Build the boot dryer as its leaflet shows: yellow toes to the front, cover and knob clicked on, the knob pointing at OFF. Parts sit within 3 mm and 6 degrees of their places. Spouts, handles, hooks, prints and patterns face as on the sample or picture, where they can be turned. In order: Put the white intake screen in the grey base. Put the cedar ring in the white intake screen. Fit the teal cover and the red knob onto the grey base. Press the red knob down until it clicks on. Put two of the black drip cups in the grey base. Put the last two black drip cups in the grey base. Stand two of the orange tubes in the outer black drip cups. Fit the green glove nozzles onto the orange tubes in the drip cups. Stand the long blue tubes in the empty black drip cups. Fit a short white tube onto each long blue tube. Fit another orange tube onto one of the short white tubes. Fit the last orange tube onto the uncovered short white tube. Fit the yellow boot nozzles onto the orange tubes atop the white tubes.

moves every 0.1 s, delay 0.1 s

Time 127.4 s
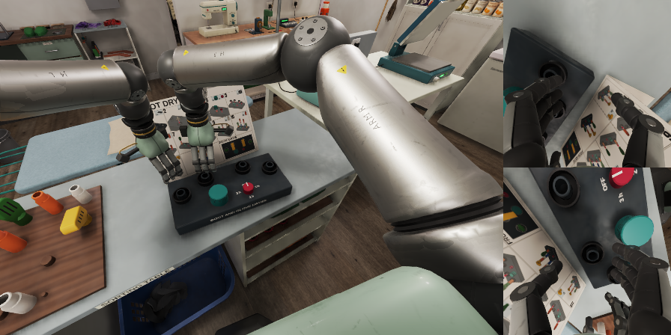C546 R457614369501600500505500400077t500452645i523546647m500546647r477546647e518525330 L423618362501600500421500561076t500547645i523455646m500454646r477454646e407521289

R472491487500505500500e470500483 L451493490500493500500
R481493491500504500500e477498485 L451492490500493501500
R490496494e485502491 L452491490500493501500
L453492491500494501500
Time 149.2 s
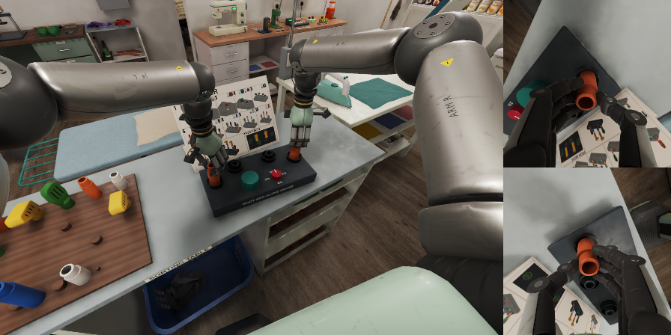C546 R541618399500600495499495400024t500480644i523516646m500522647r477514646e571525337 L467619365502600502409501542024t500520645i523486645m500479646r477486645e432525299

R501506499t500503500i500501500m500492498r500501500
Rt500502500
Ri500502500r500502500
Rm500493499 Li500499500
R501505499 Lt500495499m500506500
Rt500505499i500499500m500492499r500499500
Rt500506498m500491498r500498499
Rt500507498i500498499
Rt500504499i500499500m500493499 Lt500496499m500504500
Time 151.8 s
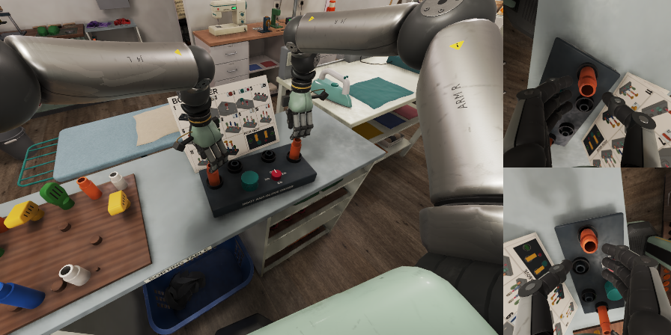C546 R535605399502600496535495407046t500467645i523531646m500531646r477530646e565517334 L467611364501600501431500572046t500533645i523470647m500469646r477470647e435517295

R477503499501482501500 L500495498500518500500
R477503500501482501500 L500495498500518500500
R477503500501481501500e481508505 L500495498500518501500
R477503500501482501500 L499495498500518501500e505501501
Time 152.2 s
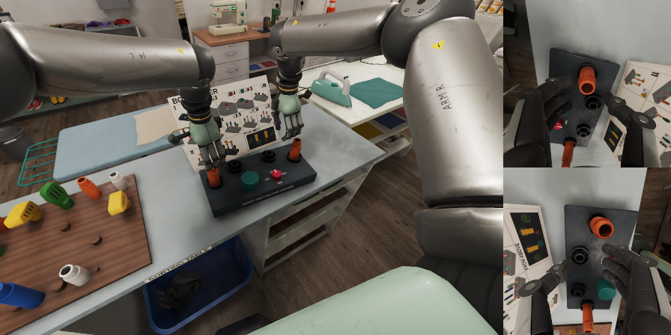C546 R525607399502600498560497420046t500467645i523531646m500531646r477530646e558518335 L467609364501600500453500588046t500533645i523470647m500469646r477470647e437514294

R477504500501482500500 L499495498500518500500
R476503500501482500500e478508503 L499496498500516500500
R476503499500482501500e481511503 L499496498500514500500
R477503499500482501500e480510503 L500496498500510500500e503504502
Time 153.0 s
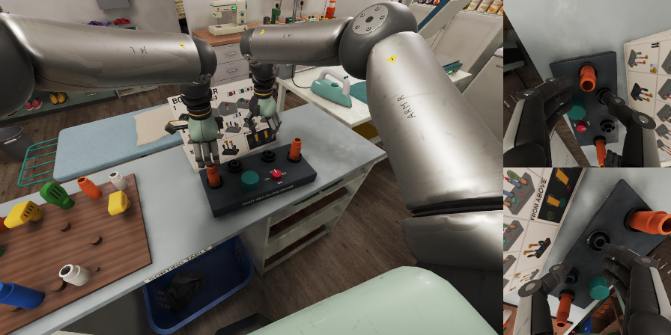C546 R506611401500600499592500462046t500467645i523531646m500531646r477530646e544523336 L467606364500600500485500599046t500533645i523470647m500469646r477470647e438513294

R492500499501494500500
R496499498500497500500 L500498498
R499500498
hold
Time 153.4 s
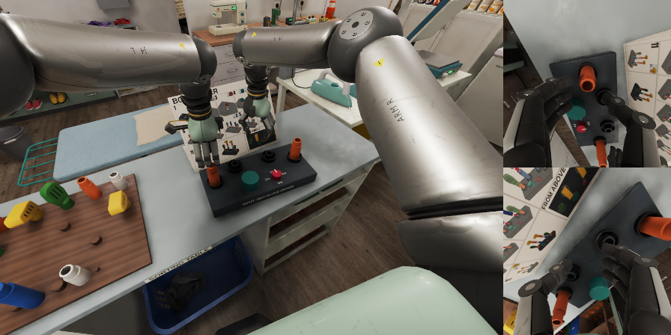C546 R503611401500600500595500469046t500467645i523531646m500531646r477530646e542523336 L468606364500600500485500599046t500533645i523470647m500469646r477470647e438513294

hold
hold
B501505502
B502514506
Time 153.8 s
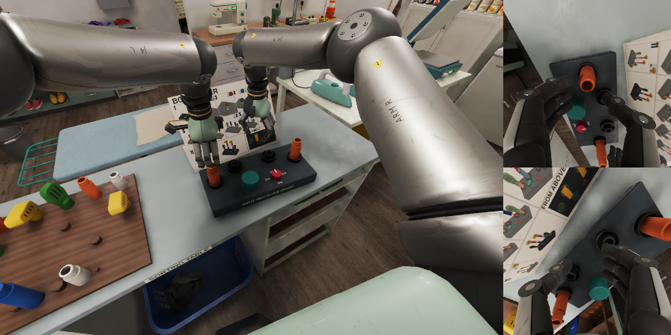C546 R503611401500600500595500469046t500467645i523531646m500531646r477530646e542523336 L467606364500600500485500599046t500533645i523470647m500469646r477470647e437513294

B503524510
B503532514
B504540517
B505548520
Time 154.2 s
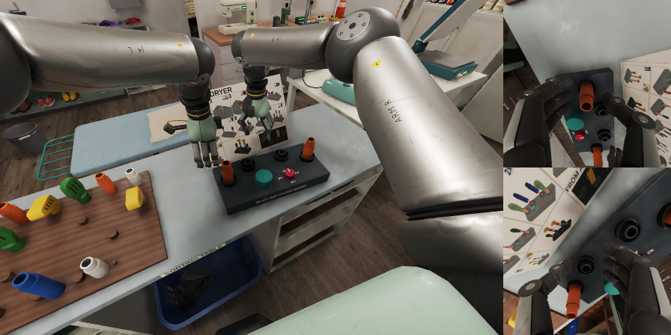C546 R502611401500600500595500469046t500467645i523531646m500531646r477531646e541523336 L467606364500600500485500599046t500533645i523470647m500469646r477470647e437513294

B506554523
B506560526
B506564528
B507566529
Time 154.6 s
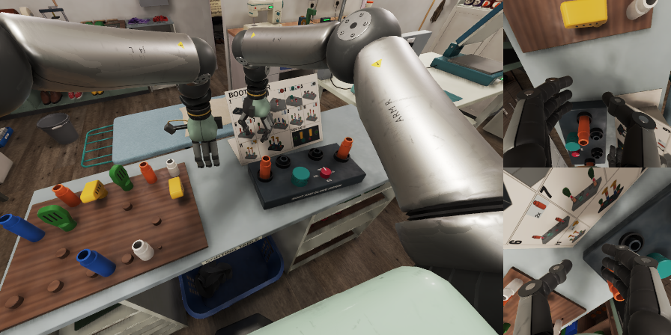C546 R503611401500600500595500469046t500467645i523531646m500531646r477531646e541523336 L467606364500600500485500599046t500533645i523470647m500469646r477470647e437513293

B507568530
B507570531
B506569530
B507568529
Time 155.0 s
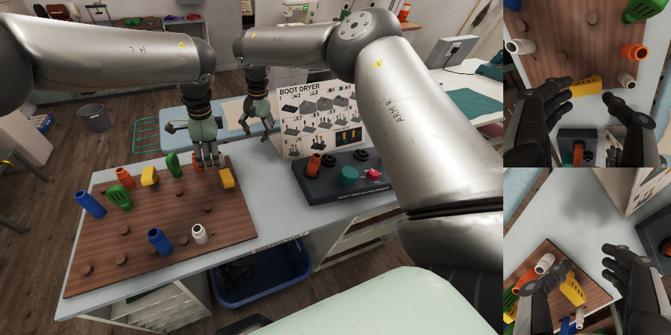C546 R503611401500600500595500469046t500467645i523531646m500531646r477531646e548523336 L467606364500600500485500599046t500533645i523470647m500469646r477470647e443513295

B507564527
B506559526
B505554524
B505548521
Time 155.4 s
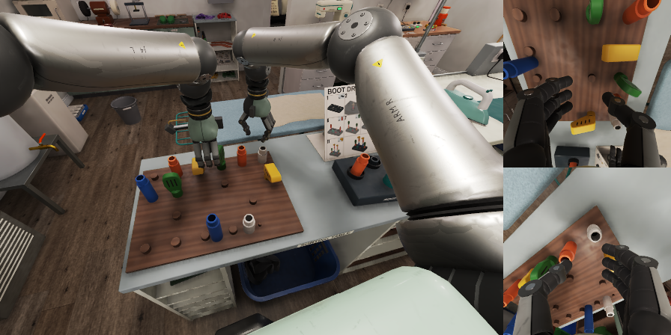C546 R504611401500600500595500469046t500467645i523531646m500531646r477531646e544523336 L468606364501600500485500599046t500533645i523470647m500469646r477470647e439513294

B505542518
B504534515
B503525511
B502516507
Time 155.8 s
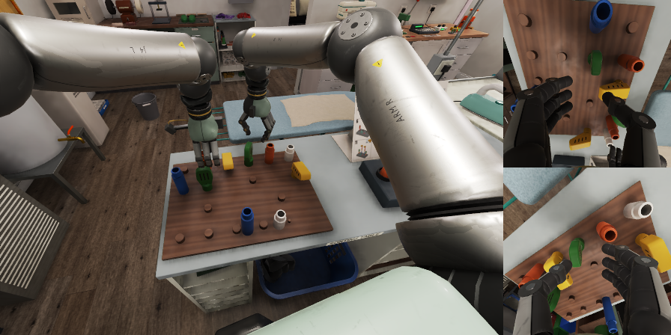C546 R504611401500600500595500469046t500467645i523531646m500531646r477530646e544523336 L468606364501600500485500599046t500533645i523470647m500469646r477470647e439513294

hold
hold
hold
hold
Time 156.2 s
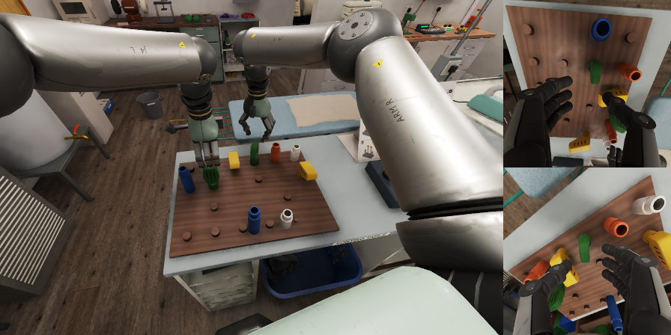C546 R503611401500600500595500469046t500467645i523531646m500531646r477531646e542523336 L468606364500600500485500599046t500533645i523470647m500469646r477470647e437513294

hold
hold
hold
hold
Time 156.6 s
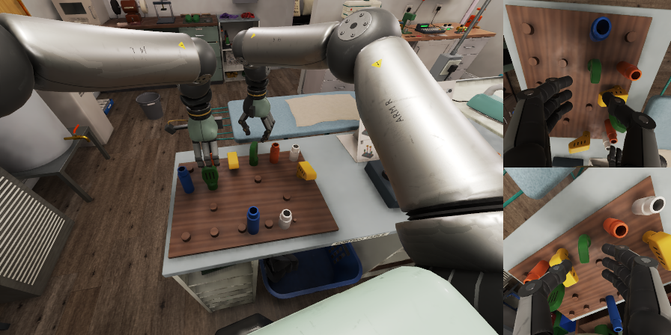C546 R503611401500600500595500469046t500467645i523531646m500531646r477531646e543523336 L467606364500600500485500599046t500533645i523470647m500469646r477470647e438513294

hold
hold
R498507497t500501500i500499500m500499500r500499500 L495509502t500499500i500501500m500501500r500501500
R495516496t500504500i500496500m500495500r500496500 L490521506t500495500i500504500m500505500r500504500
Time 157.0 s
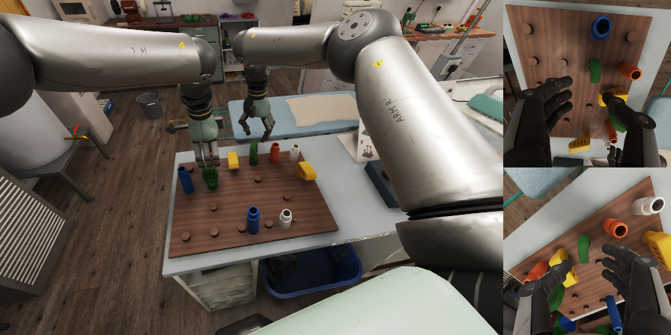C546 R503612401500600500595500469046t500467645i523531646m500531646r477530646e542524337 L467607365500600500485500599046t500533645i523470647m500469646r477470647e438514295

R494524496500499500500t500502500i500499500m500499500r500499500e495521506 L489531508500499500500t500497500i500502500m500501500r500502500e499530513
R495526497t500507499i500497500m500497500r500497500e496523506 L490536508t500499500m500501500e498536514
R498526498t500502500m500498500 L493536504t500498500i500502500m500502500r500501500e498534511
R499521497t500502500r500499500 L497530500t500495499i500503500r500503500
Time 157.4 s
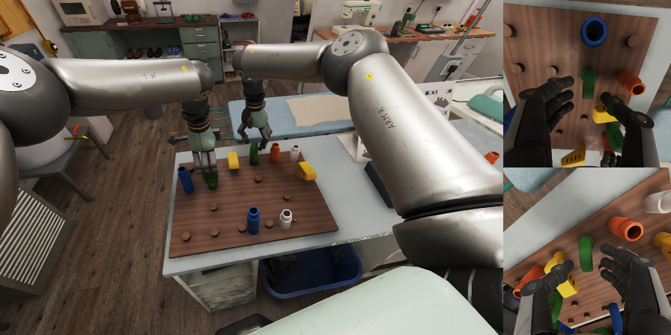C546 R501623400500600499595500470038t500472644i523528646m500528646r477527646e542531338 L463622368500600499484501599041t500530645i523472647m500471646r477472647e437527299

R500514497t500507498i500496499m500495499r500496499 L499521498t500499500i500501500m500501500r500501500
R500508497t500501500i500499500m500499500r500500501 L500513498t500498500i500501500m500501500r500501500
Rt500505499i500497500m500498500r500498500 L500507497t500500501
R499501498t500497502i500501501m500502501r500501501 L499503498
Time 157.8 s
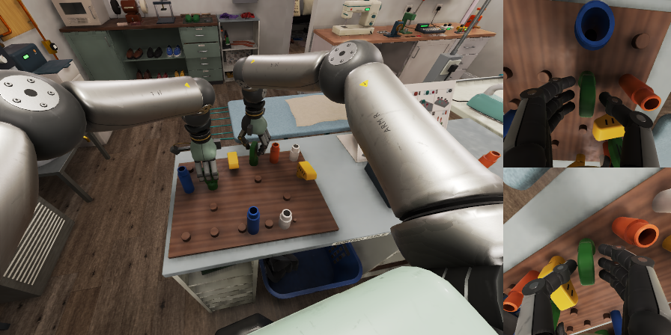C546 R501628400500600500595500470032t500475644i523526646m500525646r477526646e542534339 L463629368500600500484500599037t500528645i523474647m500473646r477474647e436531300

Rt500497501
Rm500501500
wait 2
Rt500502500i500498500m500498500r500498500 Lt500497499i500502500m500501500r500502500
Rt500505500i500494500m500495500r500494500 Lt500494499i500505500m500505500r500505500
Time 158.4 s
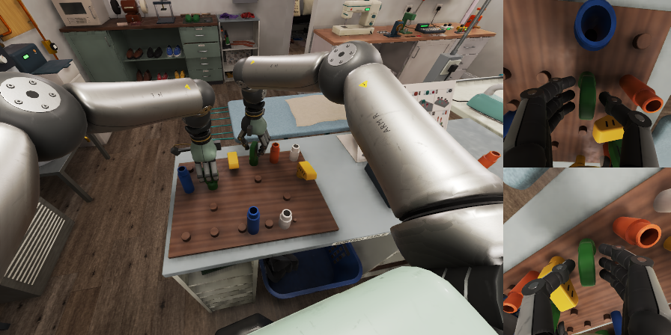C546 R501628400500600500595500470036t500472645i523526647m500526646r477526647e542534339 L463630369500600500484500599036t500528645i523474647m500473646r477474647e436531300

Rt500509500i500491500m500491500r500491500 Lt500490500i500508500m500508500r500508500
Rt500510500i500494500m500490500r500490500 Lt500493500i500510500m500511500r500510500
R500499498t500505500i500494500m500495500r500494500 Li500505500m500505500r500505500
Rt500505500i500495500m500496500r500495500 Lt500495500i500505500m500505500r500505500
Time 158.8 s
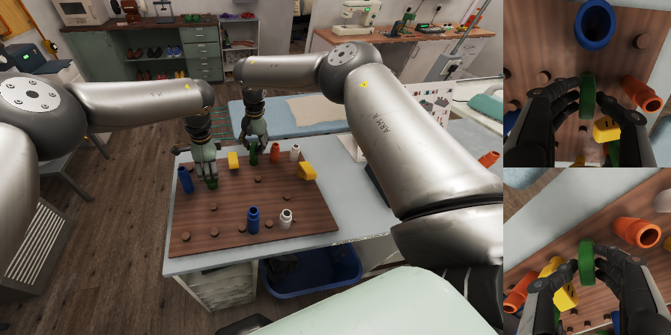C546 R501628400500600500595500470019t500481645i523518647m500517647r477517647e542534339 L463630369500600500484500599019t500520645i523483647m500483647r477483647e436531300

Rt500505498i500496499m500497499r500497499 Lt500493498i500503499m500502499r500503499
Rt500517492i500491496m500491496r500491496 Lt500481492i500509497m500509497r500509497
Rt500527486i500486494m500486494r500486494 Lt500472485i500515494m500514494r500515494
Rt500525488i500488495m500487495r500487495 Lt500474486i500514494r500514494
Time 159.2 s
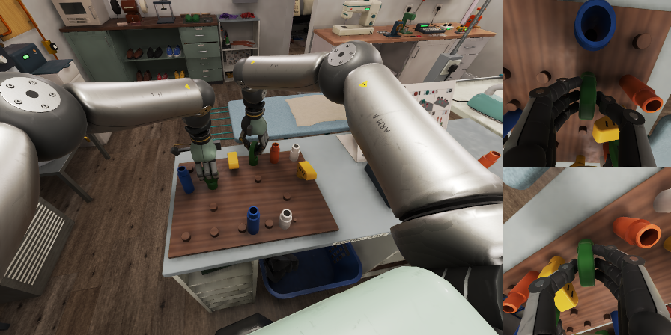C546 R501628400500600500595500470015t500483644i523516646m500515646r477515646e542534339 L463630369500600500484500599015t500517644i523484647m500484646r477484647e436531300

Rt500525487i500486495m500486495r500486495 Lt500476488i500515494m500514495r500515494
Rt500526487i500486494r500485494
Lt500477489
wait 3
R500498498
R500495498 L499496498
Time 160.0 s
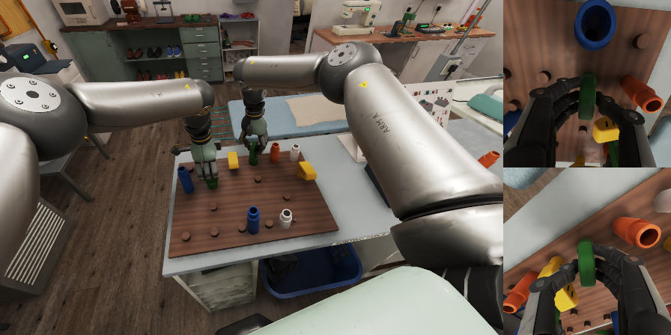C546 R501628400500600500595500470014t500483644i523516646m500515646r477515646e542534339 L463630369500600500484500599014t500516644i523484646m500484646r477484646e436531300

R500492498 L499491498
R500486498 L499485497500499500500
R500480498500502500500 L498479496
R501474497500506500500 L495472493500497500500
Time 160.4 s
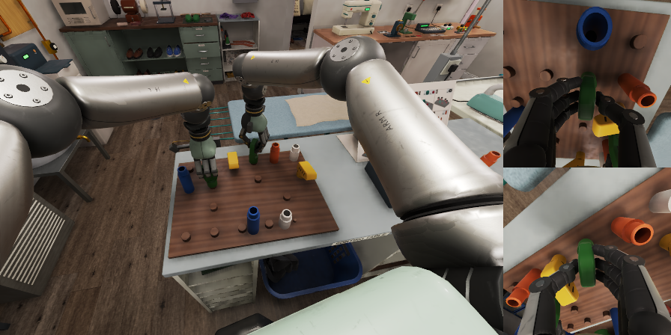C546 R501623400500600500595500469014t500483644i523516646m500515646r477515646e542531339 L463624368500600500483500599014t500516644i523484646m500484646r477484646e436528299

R502471496501509500500 L493465489501496500500t500478490i500514495m500513496r500514495
R506471494500512500500 L491461485500494500500
R511472493500515500500 L489457482500493500500
R516474491500517500500 L488456481500492500500m500512495r500513495
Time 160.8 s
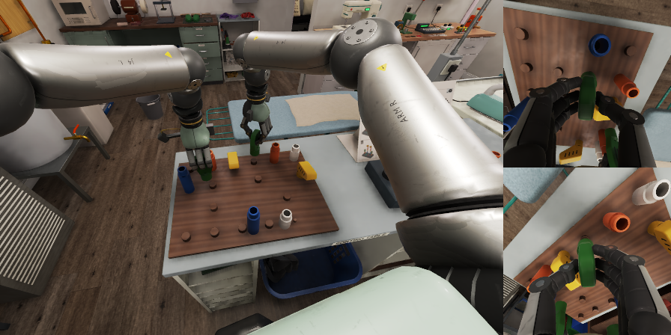C546 R504611399500600500588500453014t500483644i523516646m500515646r477515646e547525337 L460608363500600500475500597015t500517644i523484646m500484646r477484646e429517295

R519475489500517500500e518485496 L488457481500492500500
R521476488500517500500e518483495 L489462483499493500500t500479490i500513495
R522477488500517500500e519484494 L491467485499494500500e497477486
R522478489500517500500e517484493 L494476489500495500500t500480491i500512495m500511496r500512495e500481488
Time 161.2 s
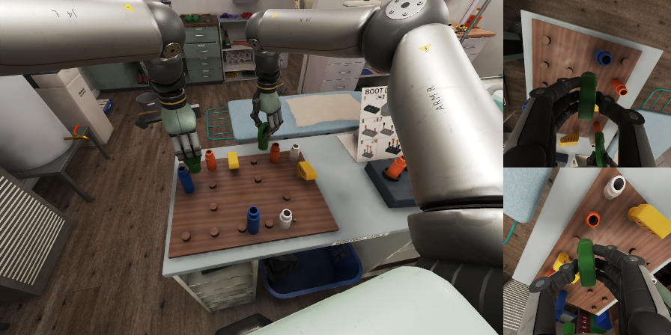C546 R511602395499600500575501434014t500483644i523516646m500515646r477515646e555519336 L455593357500600500466500594015t500517644i523484646m500484646r477484646e424509289

R523478489499517500500e516484491 L495484492500497500500
R522477488499517500500e515483490 L497492495
R521477489500517499500e515485490
R519479490500516499500e512489492
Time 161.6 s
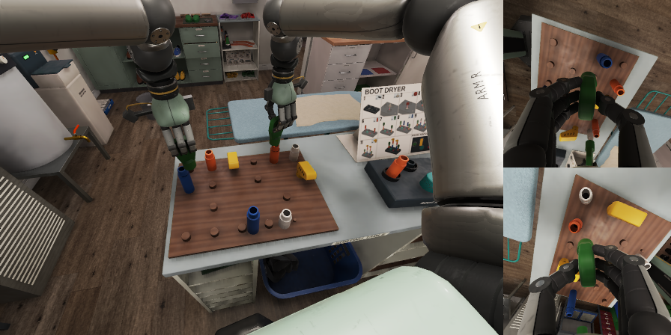C546 R522592391499600500554500416014t500483644i523516646m500515646r477515646e567510330 L454587355500600500462500593015t500517644i523484646m500484646r477484646e423503285

R516483491500513500500e509490492
R511487492500509500500e505491493
R507491494500506500500e501493496
R503495496
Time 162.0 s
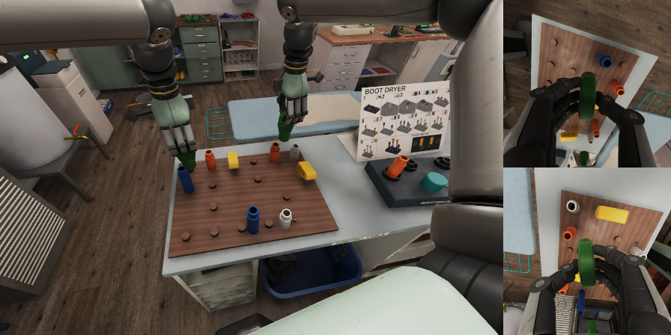C546 R528586388499600500540500408014t500483644i523516646m500515646r477515646e571505327 L454587355500600500463500593015t500517644i523484646m500484646r477484646e423503285

hold
hold
hold
hold
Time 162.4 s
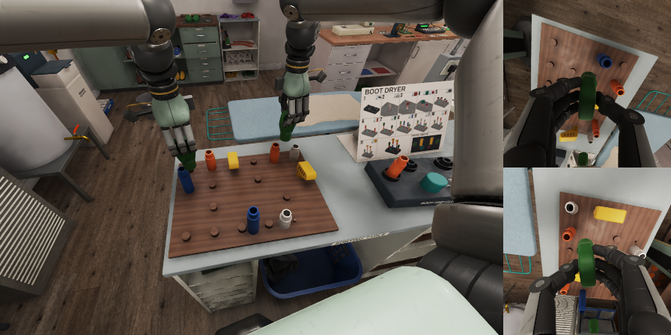C546 R528586388499600500540500408014t500483644i523516646m500515646r477515646e571505326 L454588355500600500463500593015t500517644i523484646m500484646r477484646e423503285

L499499498 B500496499
B499490496
B498482493
B497475491
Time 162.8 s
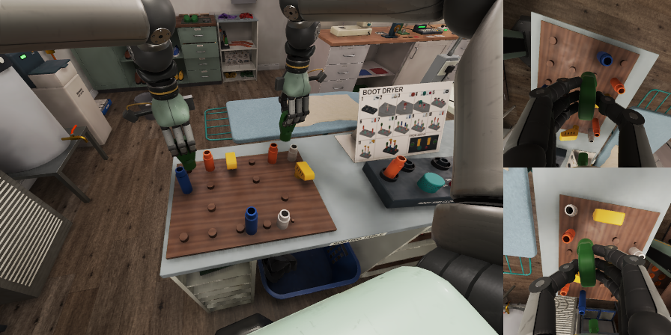C546 R529586388500600500540500408014t500483644i523516646m500515646r477515646e573505327 L454588355500600500463500593015t500517644i523484646m500484646r477484646e424503286

B496467488
B495461486
B495456484
B495451482
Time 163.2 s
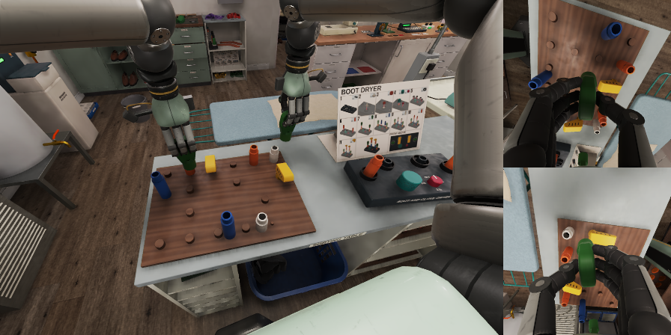C546 R528586388499600500540500408014t500483644i523516646m500515646r477515646e572505326 L454588355500600500463500593015t500517644i523484646m500484646r477484646e423503285

B494446479
B493442478
B492438477
B492436476
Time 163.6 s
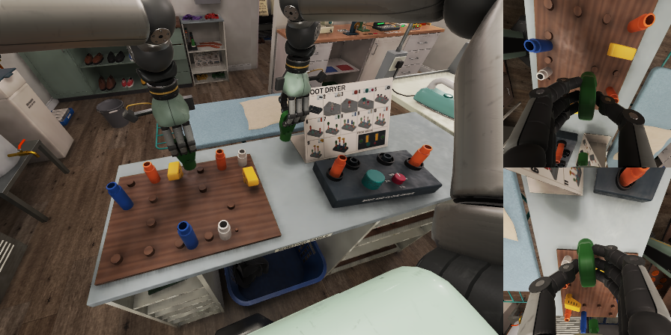C546 R528586388500600500540500408014t500483644i523516646m500515646r477515646e572505326 L454588355500600500463500593015t500517644i523484646m500484646r477484646e423503285

B491434475
B491434475
B492434475
B492434475
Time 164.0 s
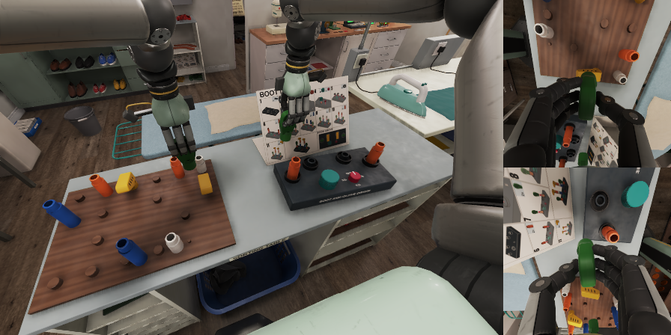C546 R528586388499600500540500408014t500483644i523516646m500515646r477515646e571505326 L454588355500600500463500593015t500517644i523484646m500484646r477484646e423503285

B492436476
B492439477
B493442478
Rt500525488i500486495m500485494 B493445480
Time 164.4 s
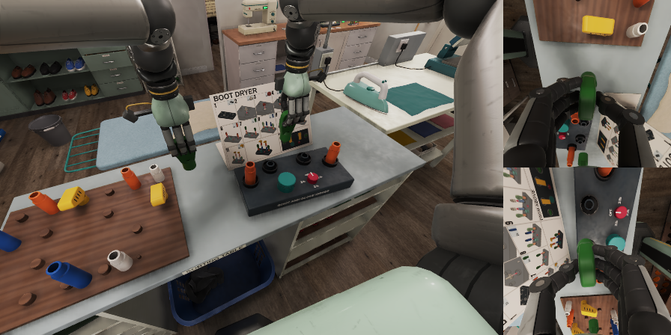C546 R528586388499600500540500408014t500483644i523516646m500515646r477515646e571505326 L453588355500600500463500593015t500517644i523484646m500484646r477484646e422503285

B494451482
B495456483
B496462485
B496468488
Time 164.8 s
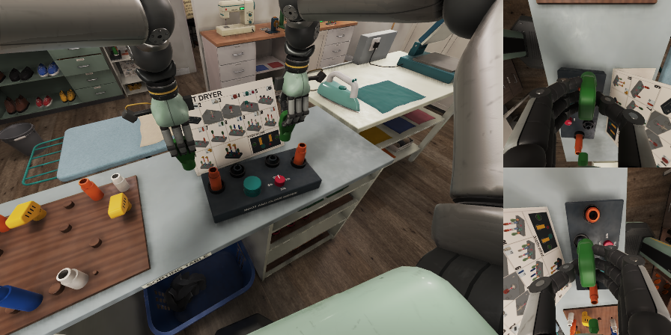C546 R528586388499600500540500408014t500483644i523516646m500515646r477515646e570505326 L453588355500600500463500593015t500517644i523484646m500484646r477484646e422503285

B497475491
B498482494
B499489496
hold
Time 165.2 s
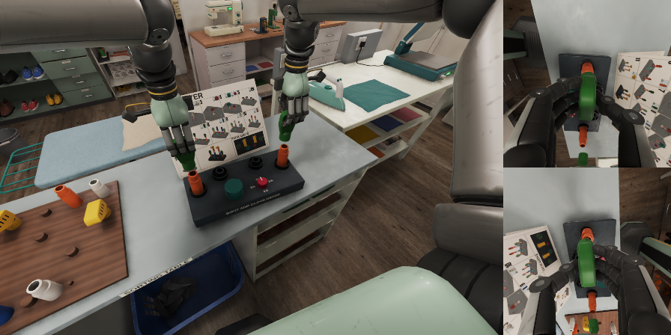C546 R527586388499600500540500408014t500483644i523516646m500515646r477515646e570505326 L453588355500600500463500593015t500517644i523484646m500484646r477484646e421503285

hold
hold
hold
hold
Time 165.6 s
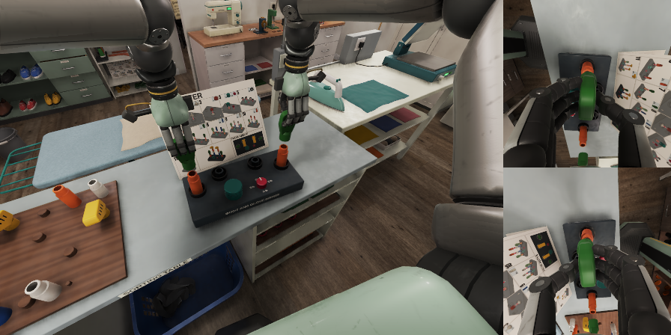C546 R528586388500600500540500408014t500483644i523516646m500515646r477515646e572505326 L454588355500600500463500593015t500517644i523484646m500484646r477484646e423503285

hold
hold
L498499498
hold
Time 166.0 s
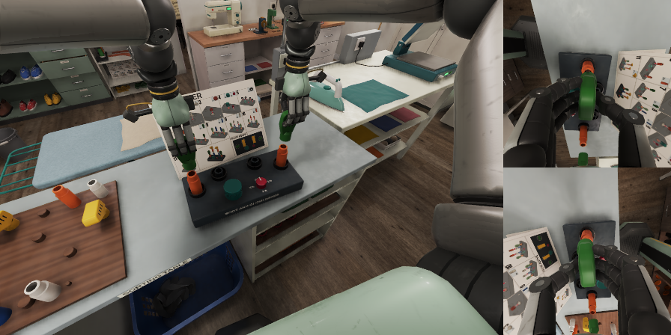C546 R528586388499600500540500408014t500483644i523516646m500515646r477515646e571505326 L453588355500600500463500593015t500517644i523484646m500484646r477484646e422503285

hold
R499499498
hold
hold
R499505498499499499500 L499507498499499500500
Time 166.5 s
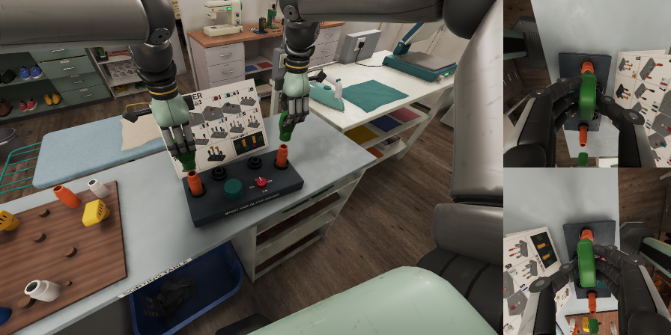C546 R528586388499600500540500408014t500483644i523516646m500515646r477515646e571505326 L453588355500600500463500593015t500517644i523484646m500484646r477484646e423503285

R498512498498499498500 L498516499498499499500
R498517498498499498500 L498520499498499499500
R498517499 L498518499
R499514498 L499516498
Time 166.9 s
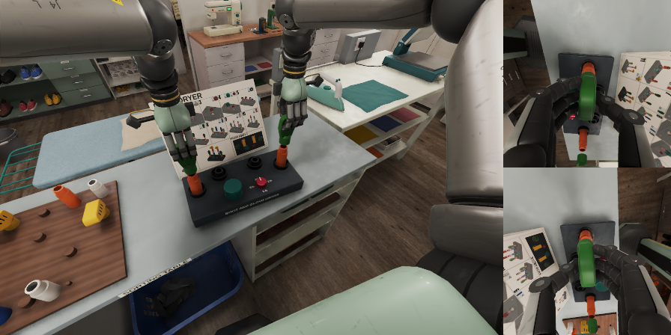C546 R528592388502600497541497409014t500483644i523516646m500515646r477515646e569508329 L453594355501600498461502592015t500517644i523484646m500484646r477484646e422507288

R500511497500500500500 L500513498
R500510497 L500512497
R499510498 L499513497i500513495m500512496r500513495
R500512499 L499514499
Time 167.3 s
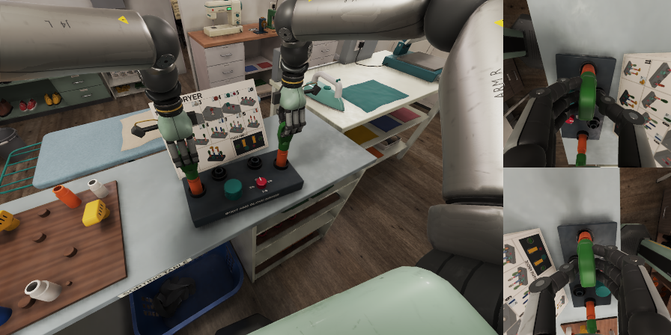C546 R527597388501600498541497409014t500483644i523516646m500515646r477515646e570510330 L453600355501600498461502592015t500517644i523484646m500484646r477484646e420510290

R500513499 L499512499
R500511499 L499508499
R500508499 L500505498
R500505498 Lt500479490m500512495
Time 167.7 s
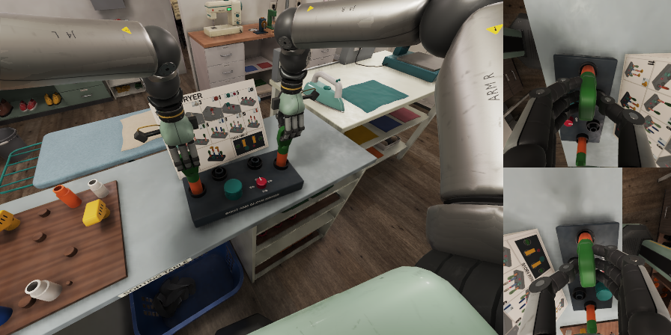C546 R527601389501600498541497409014t500483644i523516646m500515646r477515646e570512331 L453602356501600498461502592014t500517644i523485646m500484646r477484646e420511290

R500506498
Lt500478490i500513495
Lt500477490i500514495m500513496r500514495
Lt500476489
Li500515494m500513495
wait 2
R500503499t500513495i500492497m500492497r500492497 L499503499t500488496i500507498m500507498r500507498
R500501499t500501500i500499500m500499500r500499500 L499500499t500499500i500500501m500500501r500501500
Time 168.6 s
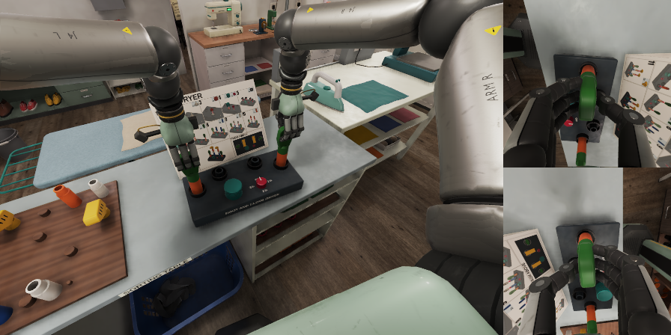C546 R527601389501600498541497409014t500483644i523516646m500515646r477515646e570512332 L453602356501600498461502592015t500517644i523485646m500485646r477484646e420511291

R500500499t500499500i500501500m500501500r500501500 Lt500501500i500499500m500499500r500499500
hold
Rt500499500i500501500m500501500r500501500 Lt500500499i500499499m500499499r500499499
Ri500501500 L500499497t500501500r500499500
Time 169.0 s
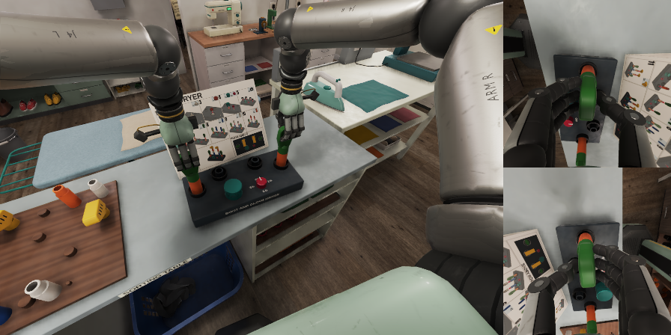C546 R528601388502600497541497409019t500481644i523518647m500517646r477517646e570512331 L453602355501600498461502592018t500519645i523483646m500483646r477483646e420511290

R500496498t500495500i500505500m500505500r500505500 L500496497t500505500i500495500m500495500r500495500
R500491498t500490500i500509500m500510500r500511500 L499492498t500510500i500491500m500491500r500491500
R500484498t500487500i500512500m500512500r500512500 L499485498t500513500i500488501m500489501r500489501
R499479497t500490500r500510500 L499480498t500510500m500491500r500491500
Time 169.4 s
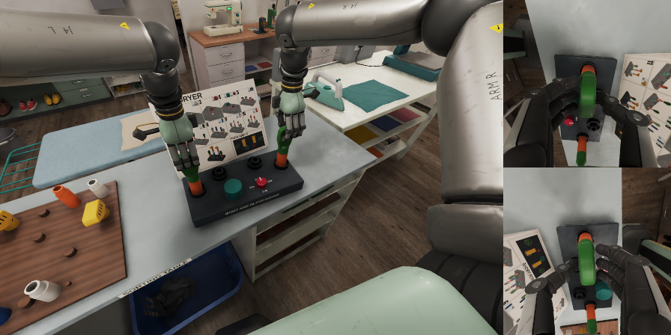C546 R528598388501600497541497409034t500473644i523525647m500525646r477526647e570510330 L453599355501600498461502592034t500527645i523475646m500475646r477475646e421509289

R497474496r500505500 L498475498i500494500m500494500r500494500
R494471495500501500500 L495473497500501500500t500502500m500497500
R488475490 L486477496
R481481483500501500500e488485492 L477485495500501500500
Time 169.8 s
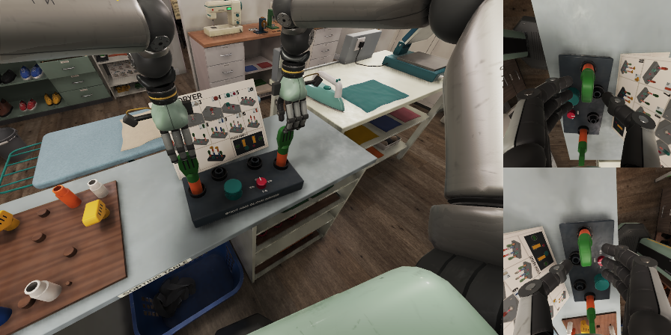C546 R525587386501600497540497408045t500468644i523531647m500530646r477530647e568505327 L450589355500600498462502593045t500532645i523470646m500470646r477470646e421504286

R472490476500502500500e488485492 L466496493500502500500
R464497470e490492496 L458505492
R461503467501501500500e490498501 L452512492501502500500
R461506468501502500500 L452515492501502500500
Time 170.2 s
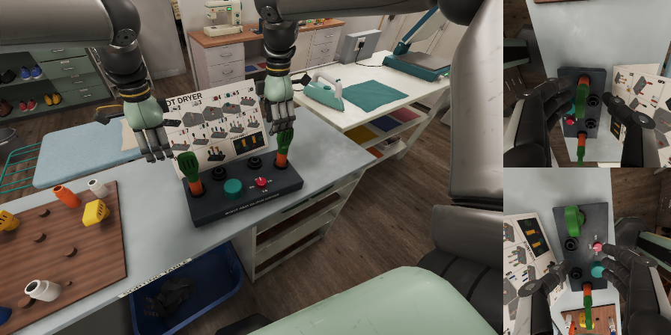C546 R512585375502600498538498408045t500467644i523531647m500530646r477530647e565501325 L434590353500600498465502594045t500532645i523469646m500470646r477469646e411504281

R460506467 L452515491500502500500
R461505467500502501500 L452515491500502500500e478505490
R461505466 L452515491501502501500
R461506466500501501500 L452514491501502501500
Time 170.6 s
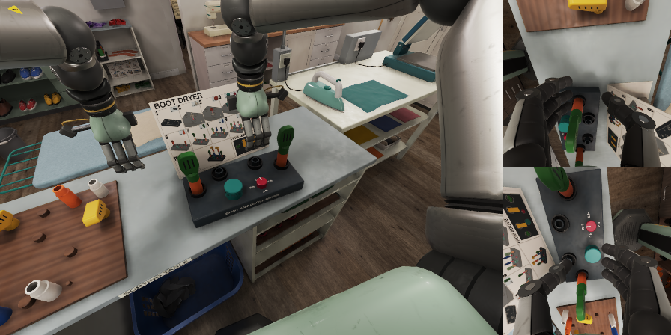C546 R495588361501600498536498407045t500467644i523531647m500530646r477530647e559501326 L413597349500600499468501595045t500532645i523469646m500470646r477469646e400506276

R460506466500501500500 L452514492501502500500e476517494
R460506466500502500500 L452515492501502500500e477518495
R459506467501502501500 L457514492
R461506467 L465511493500502501500e488513497
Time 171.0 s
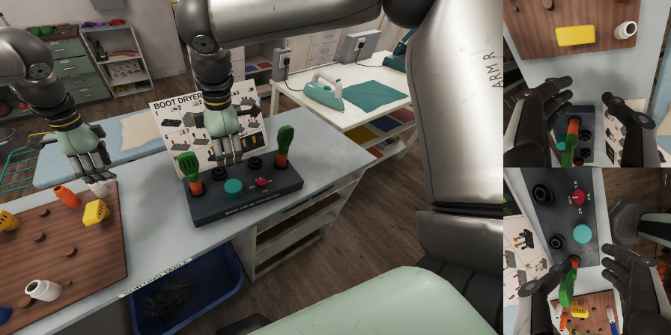C546 R477591347501600499533499406045t500467644i523531647m500530646r477530647e548503327 L393603346501600500470500595045t500532645i523469646m500470646r477469646e391511272

R463506467500501501500e466503496 L475506495e490514500
R463506468500502501500 L485504497
R465509470500502501500 L493502498
R471514474500502500500
